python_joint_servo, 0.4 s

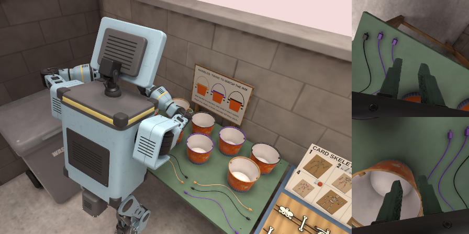R joints 80 -5 -71 85 62 -108 172, 404 95 174, 2 -1 -100, -100 1 -2, 25. L joints 89 78 -82 118 84 -85 135, 378 396 174, -1 -1 -100, 100 9 -1, 25. Torso joints 490. Base. Camera -495 -591 1081, 68 35 -64, 50 -87 5
right.servo_j([1.399, -0.094, -1.245, 1.477, 1.078, -1.877, 3.008])
right.gripper.move(0.025)
left.servo_j([1.548, 1.358, -1.425, 2.053, 1.473, -1.492, 2.359])
left.gripper.move(0.025)
torso.move(0.490)
base.move(0.000, 0.000, 0.000)

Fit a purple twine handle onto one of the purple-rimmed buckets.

right.servo_j([1.400, -0.095, -1.245, 1.469, 1.078, -1.874, 3.002])
left.servo_j([1.548, 1.352, -1.426, 2.046, 1.473, -1.491, 2.356])
base.move(-0.091, 0.042, -0.138)
